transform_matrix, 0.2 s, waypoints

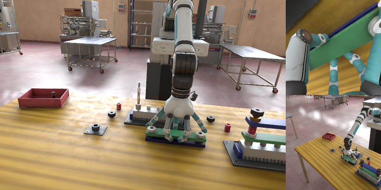R 737 4 31, 0 0 -100, 100 -6 0, 41, tips 0 -29 146, 105 -34 136, 16 24 146, -16 24 146, -101 -33 139. Camera 1343 -81 411, -93 -6 -37, -8 100 4
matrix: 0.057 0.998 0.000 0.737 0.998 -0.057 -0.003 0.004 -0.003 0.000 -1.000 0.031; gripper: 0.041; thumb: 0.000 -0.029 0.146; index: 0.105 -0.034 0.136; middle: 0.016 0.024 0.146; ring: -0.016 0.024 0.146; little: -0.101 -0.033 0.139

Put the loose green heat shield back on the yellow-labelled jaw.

matrix: 0.057 0.998 0.001 0.737 0.998 -0.057 -0.003 0.004 -0.003 0.001 -1.000 0.032; gripper: 0.027; thumb: 0.000 -0.012 0.139; index: 0.099 -0.032 0.140; middle: 0.009 0.012 0.141; ring: -0.009 0.011 0.140; little: -0.100 -0.033 0.139
